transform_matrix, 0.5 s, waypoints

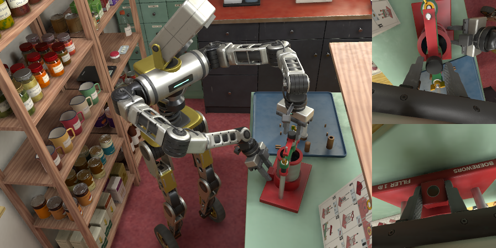R 484 120 919, 51 26 -82, -45 89 0, 39. L 545 151 1158, 0 1 -100, -99 -13 0, 37. Base. Camera 1108 -613 2031, -65 39 -65, 60 79 -11
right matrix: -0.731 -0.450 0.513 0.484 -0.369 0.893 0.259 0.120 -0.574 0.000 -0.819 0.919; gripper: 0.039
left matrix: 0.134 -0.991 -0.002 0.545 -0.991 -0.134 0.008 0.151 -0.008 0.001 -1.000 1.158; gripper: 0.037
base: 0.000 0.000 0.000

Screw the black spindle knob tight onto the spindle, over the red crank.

right matrix: -0.730 -0.452 0.512 0.484 -0.369 0.892 0.261 0.120 -0.575 0.001 -0.818 0.919; gripper: 0.027
left matrix: 0.965 -0.261 -0.005 0.545 -0.261 -0.965 0.003 0.151 -0.006 -0.002 -1.000 1.158
